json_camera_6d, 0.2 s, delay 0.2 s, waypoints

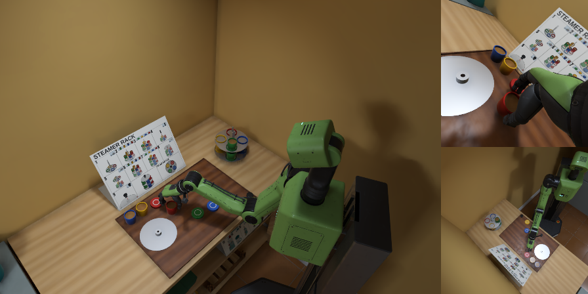R -229 268 1452, -4 72 69, -95 -25 20, 63, tips 15 8 125, 24 86 125, 7 86 125, -10 40 66. Base. Camera 1259, 4 -73 -69
{"arm": {"position": [-0.229, 0.268, 1.452], "rotation": [-0.314, 0.645, -0.697, -0.949, -0.245, 0.201], "gripper": 0.063, "thumb": [0.015, 0.008, 0.125], "index": [0.024, 0.086, 0.125], "middle": [0.007, 0.086, 0.125], "ring": [-0.010, 0.040, 0.066]}, "base": [0.000, 0.000, 0.000]}

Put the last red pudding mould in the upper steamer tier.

{"arm": {"position": [-0.229, 0.273, 1.457], "rotation": [-0.316, 0.642, -0.699, -0.948, -0.248, 0.201], "gripper": 0.060, "thumb": [0.015, 0.012, 0.125], "index": [0.024, 0.082, 0.125], "middle": [0.007, 0.082, 0.125], "ring": [-0.010, 0.041, 0.065]}, "base": [0.000, 0.000, 0.000]}
